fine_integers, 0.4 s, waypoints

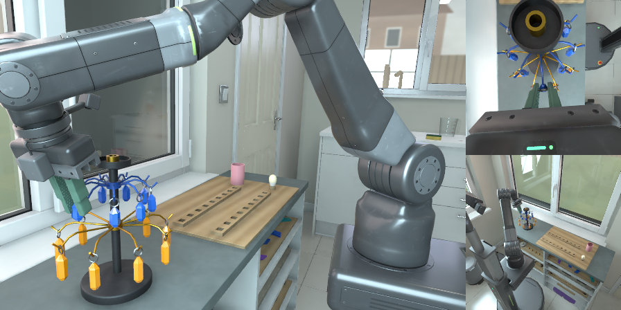R 555 340 193, 1 -34 -94, -100 -3 0, 16. Base. Camera 153 710 381, 35 -92 -19, -93 -36 3
55544,33953,19285,20604,-20065,3654,1631,0,0,0

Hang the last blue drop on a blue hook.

55630,32527,17876,20597,-20053,3650,3231,2,10,0
